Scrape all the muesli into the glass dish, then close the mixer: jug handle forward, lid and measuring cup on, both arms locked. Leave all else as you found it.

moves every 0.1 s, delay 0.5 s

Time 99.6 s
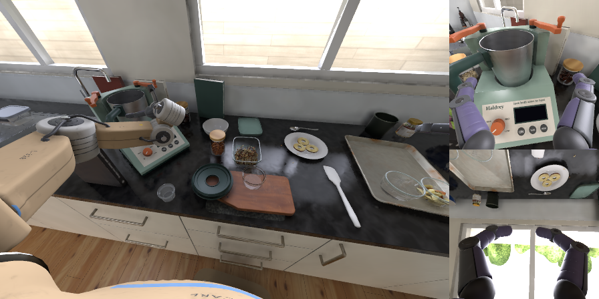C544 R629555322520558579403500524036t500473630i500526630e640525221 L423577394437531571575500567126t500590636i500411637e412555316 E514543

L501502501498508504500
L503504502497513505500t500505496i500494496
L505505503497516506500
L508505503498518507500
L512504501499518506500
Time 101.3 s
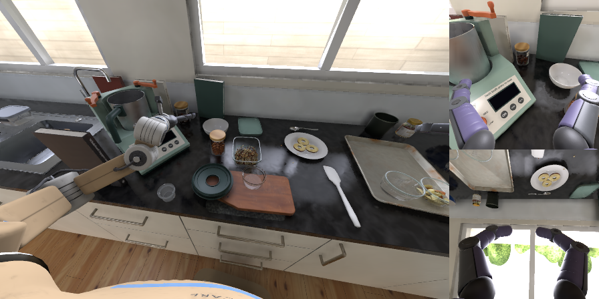C544 R629555322520558579403500524036t500473630i500526630e640525221 L445582387490535593599499511126t500596631i500404633e403586296 E514543

L531524474491514505500
L529514472492516506500
L525507466494517506500
L522505460496517505500
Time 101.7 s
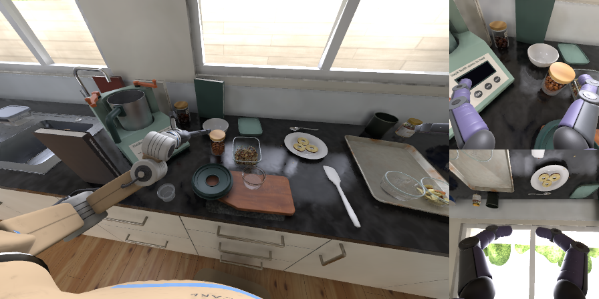C544 R629555323520558579403500524036t500473630i500526630e640525222 L461594377507545589600491497126t500596631i500404633e409596289 E514543

L519504457497515504500
L517503458497512502500
L512502467497508501500
L509501477498504500500
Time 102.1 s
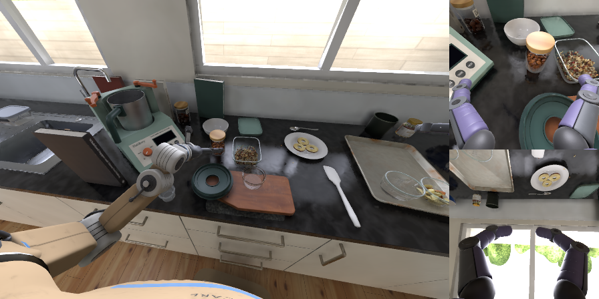C544 R629555323520558579403500524036t500473630i500526630e640525222 L476608365521557579597497476126t500596631i500404633e421606277 E514543

L505501488499502500500
hold
L500499498
R499498498
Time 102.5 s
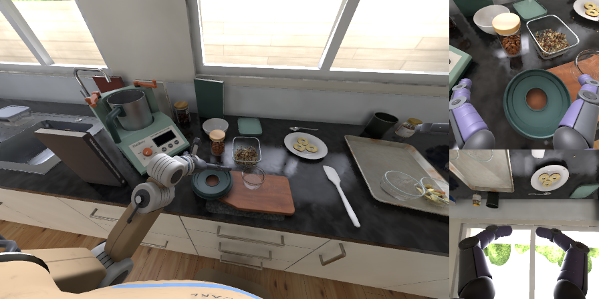C544 R629555323520558579403500524036t500473630i500526630e640525222 L485610348534563570590501456126t500596631i500404633e431612263 E514543

L499500499
L500510500500500502500
L501520501499500503500
L500524501499500504500
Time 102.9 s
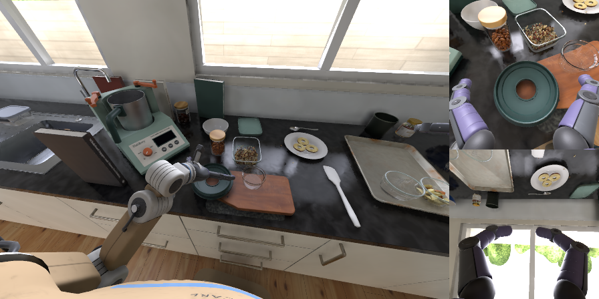C544 R629555323520558579403500524036t500473630i500526630e640525222 L488611342536564568588500452126t500596631i500404633e429612261 E514543

L500523499500500503500
L499520499500500502500
L500517498e490496505
L501514497e493497503
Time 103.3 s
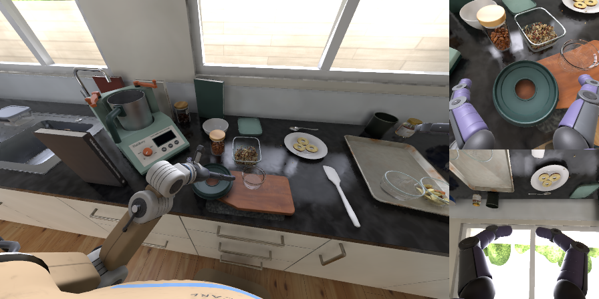C543 R629555323520558579403500524036t500473630i500526630e639525222 L488612342536565567588501452126t500596631i500404633e426612263 E514543

L500511498e495498502
L499507498
hold
hold
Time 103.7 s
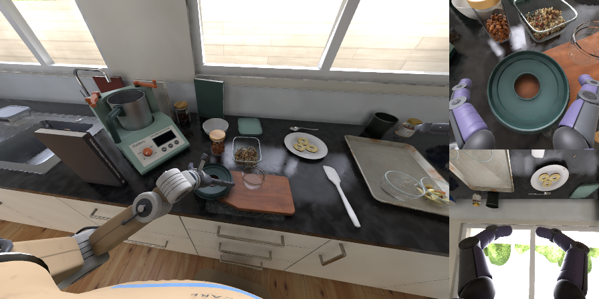C544 R629555323520558579403500524036t500473630i500526630e640525222 L488622343532567567588505453126t500596631i500404633e415607270 E514543

hold
Lt500488509i500512508
hold
Lt500488509i500511507
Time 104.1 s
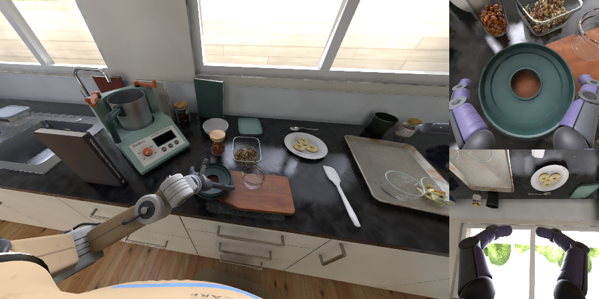C544 R629554323520558579403500524036t500473630i500526630e640525222 L488627342532567567588505453126t500596631i500404633e412606272 E514543

Lt500492505i500513508
Lt500498501i500506503
L499500500t500490504i500519507
Lt500481507i500531509
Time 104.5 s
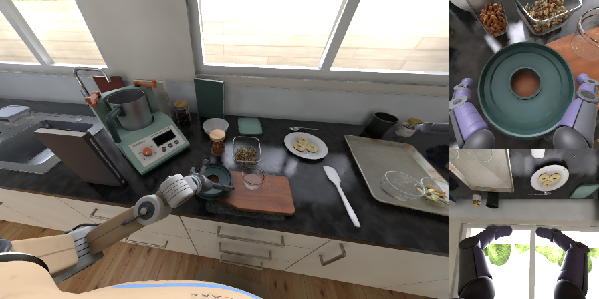C544 R629554323520558579403500524036t500473630i500526630e640525222 L488628342533567567588505452126t500590636i500409636e412606272 E514543

Lt500478508i500535510
Lt500478508
hold
L499494499
L500485499
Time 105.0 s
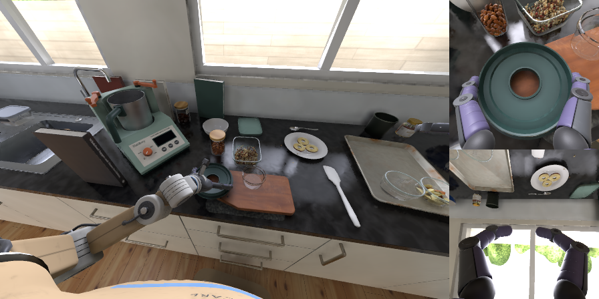C544 R629554323520558579403500524036t500473630i500526630e640525222 L488627342533567567588505452126t500585640i500416641e412606272 E514543

L500475500
L499470499
L499472499
L499477499
L499484500
hold
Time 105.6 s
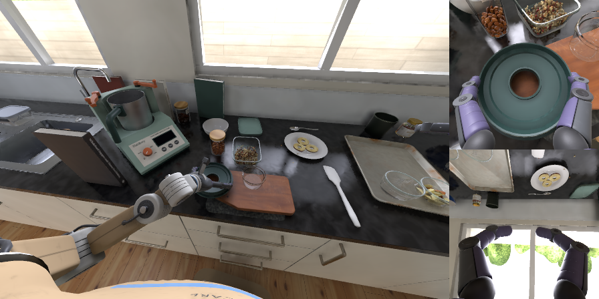C544 R629555323520558579403500524036t500473630i500526630e640525222 L489625342533567567588505452126t500582641i500417641e413607271 E514543

hold
L498498499
hold
hold
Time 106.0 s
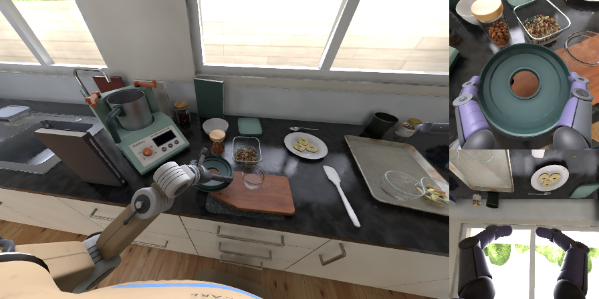C544 R629554323520558579403500524036t500473630i500526630e640525222 L489615342533567567588505452126t500582641i500417641e423610268 E514543

hold
hold
L499499500
hold
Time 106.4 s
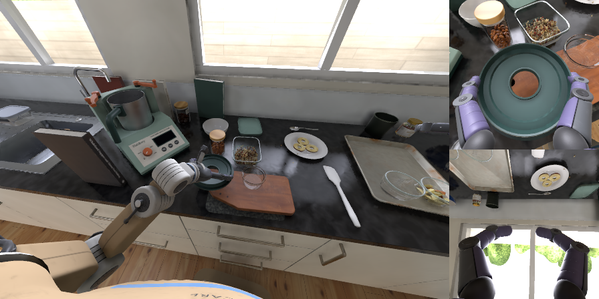C544 R629554323520558579403500524036t500473630i500526630e640525222 L489613342533567567588505452126t500582641i500417641e424610268 E514543

hold
hold
L490492506502499502500
L480485515503497504500
L471478522504495505500
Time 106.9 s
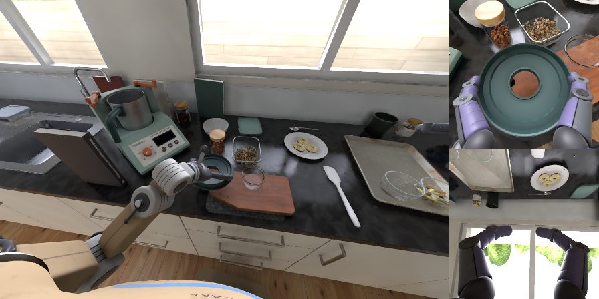C544 R629554323520558579403500524036t500473630i500526630e640525222 L489613343533567567588505452126t500582641i500417641e424610268 E514543

L466474527504494506500
L462471529505493507500
L461471530505492507500
L460471530505492507500
L461471530505493507500
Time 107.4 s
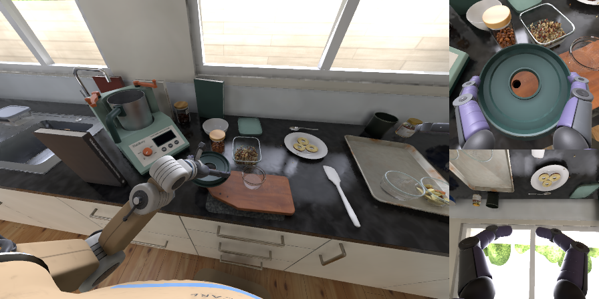C544 R629554323520558579403500524036t500473630i500526630e640525222 L485610346529566569588508454126t500582641i500417641e424610270 E514543

L461470530506493508500
L462471529506492508500
L461471530506492507500
L461472530505493507500
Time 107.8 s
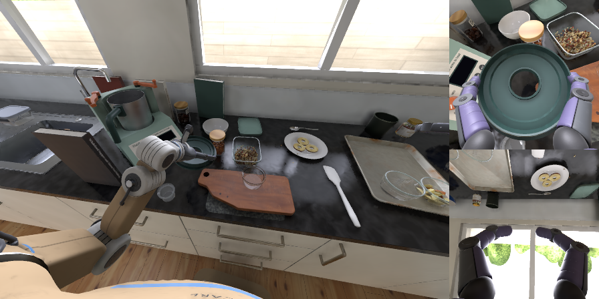C544 R629554323520558579403500524036t500473630i500526630e640525222 L470599358517564575591519463126t500582641i500417641e425607277 E514543

L461471529505493507500
L462471529506493506500
L461471529505494504500
L460472528503495502500
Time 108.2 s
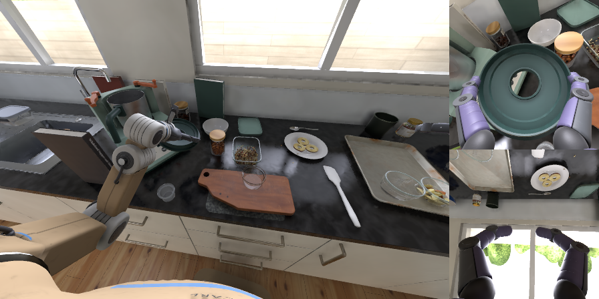C544 R629554322520558579403500524036t500473630i500526630e640525221 L454587371502559581591532475126t500582641i500417641e421600287 E514543

L459472527502497499500
L457472527501498496500
L455473526499499491500
L455474524497500488500
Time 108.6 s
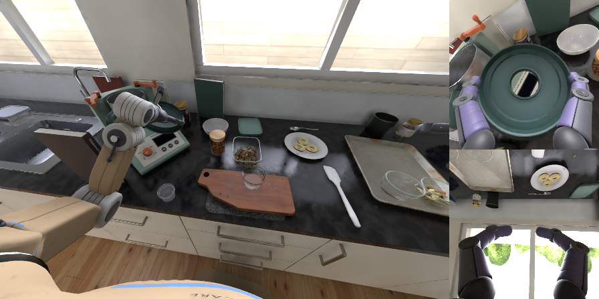C544 R629554322520558579403500524036t500473630i500526630e640525221 L437576385488552584590542487126t500582641i500417641e416592296 E514543

L455476522496502484500
L457478521495503483500
L458480520495503482500
L461484517496502484500
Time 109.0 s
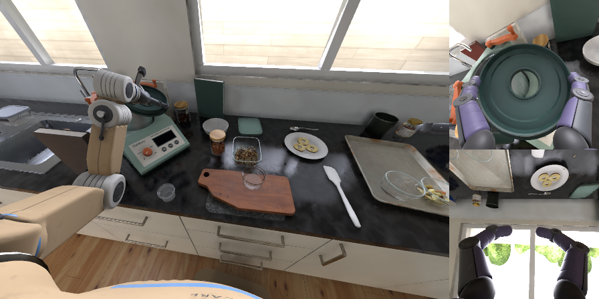C544 R629554322520558579403500524036t500473630i500526630e640525221 L420565397484551585591541492126t500582641i500417641e420586303 E514543

L472499511497502488500
L486515505499501494500
L495523501500500498500
L500524499
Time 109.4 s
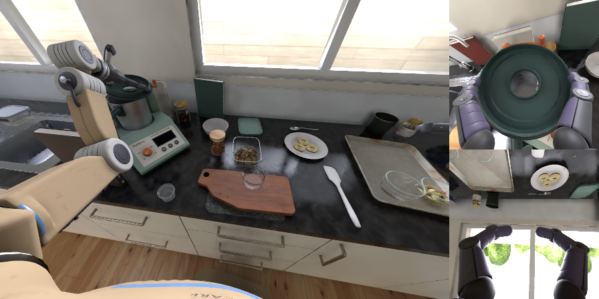C544 R629554322520558579403500524036t500473630i500526630e640525221 L401555408498558581597520488126t500582641i500417641e425566315 E514543

L501519498e498514497
L500512498e498509497
L499508498
L500507498
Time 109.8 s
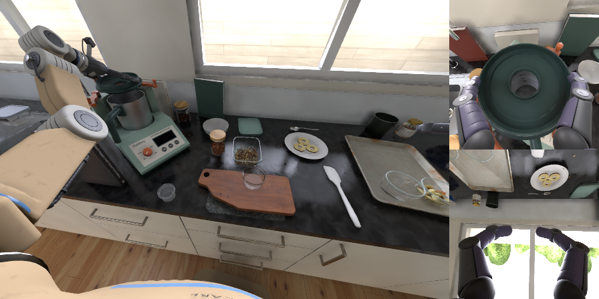C544 R629554322520557579403500524036t500473630i500526630e640525221 L390555413512561578599502484126t500582641i500417641e416551317 E514543

L501504498
hold
hold
L500501499
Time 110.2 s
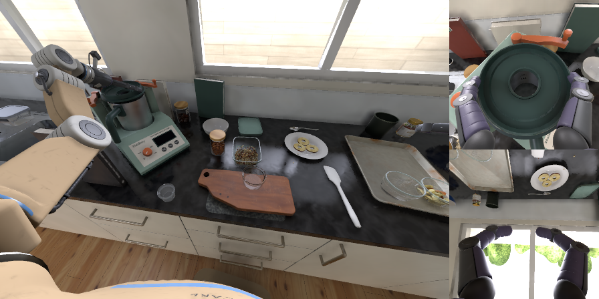C544 R629554322520558579403500524036t500473630i500526630e640525221 L390564413511561578599502484126t500582641i500417641e416557316 E514543

L500503499
L500505499
L500506500
L499506500
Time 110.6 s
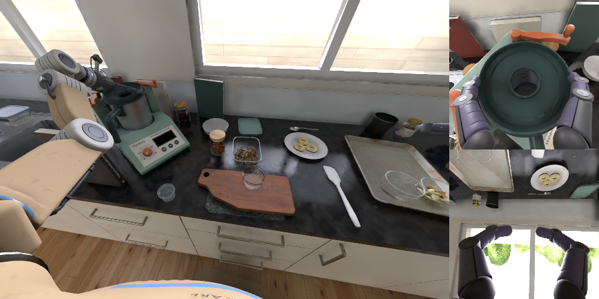C544 R629554322520558579403500524036t500473630i500526630e640525221 L390566414511561578599502484126t500582641i500417641e416558316 E514543

L499506498
L499508499
L499510499
L498499499500500500500
L499499499i500535510
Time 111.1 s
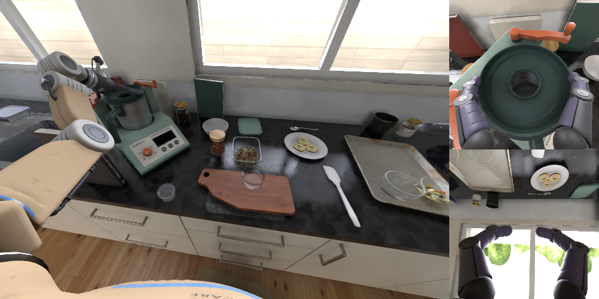C544 R629555322520558579403500524036t500473630i500526630e640525221 L390567414511561578599502484126t500583640i500418641e416559316 E514543

L498500499500500500500
hold
hold
hold
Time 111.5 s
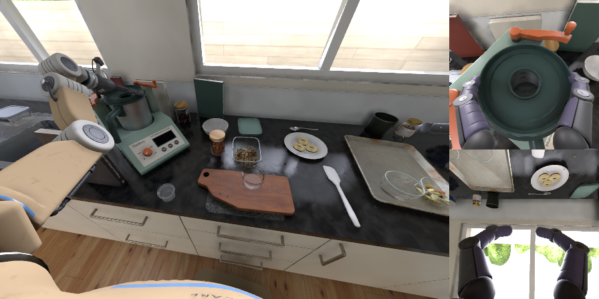C544 R629555322520558579403500524036t500473630i500526630e639525222 L389568414511561579599502484126t500583640i500418641e416559316 E514543

L499500498500496500500
L500500498500491500500
L500500498500486499500
L502500499500482499500
